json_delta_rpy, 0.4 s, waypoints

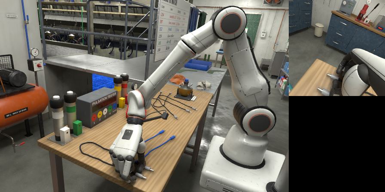R 397 274 0, -23 0 -97, 2 100 0, 10, tips 24 44 154, 25 89 156, 9 62 105, -14 57 94, -31 55 84. Base. Camera 157 779 531, 40 -85 -35, -89 -45 8

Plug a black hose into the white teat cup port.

{"arm": {"position": {"x": -0.5, "y": -1.3, "z": 0.6}, "rotation": {"roll": 0.3, "pitch": 0.0, "yaw": 0.0}, "thumb": {"thumb_x": 1.0, "thumb_y": 1.0, "thumb_z": 1.0}, "index": {"index_x": -0.2, "index_y": 0.4, "index_z": -0.3}, "middle": {"middle_x": -0.1, "middle_y": 0.0, "middle_z": 0.1}, "ring": {"ring_x": -0.1, "ring_y": 0.1, "ring_z": 0.0}, "little": {"little_x": 0.2, "little_y": 0.1, "little_z": -0.1}}}
